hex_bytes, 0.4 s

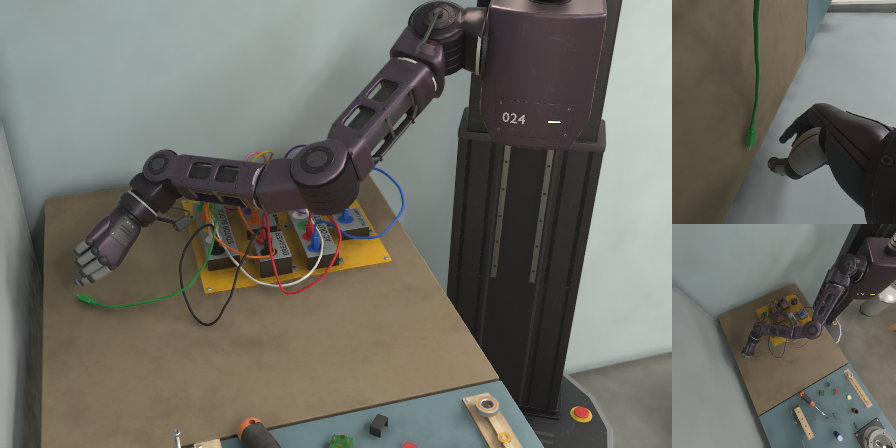R -402 775 1056, -78 63 6, -4 5 -100, 14, tips 13 21 104, 12 57 105, 6 37 62, -9 34 55, -18 33 50. Base. Camera 829, -1 55 84, 100 1 0

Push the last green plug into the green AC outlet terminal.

8058337E3A90866A13D5B800800800800800800800800800800800800800800800800800800
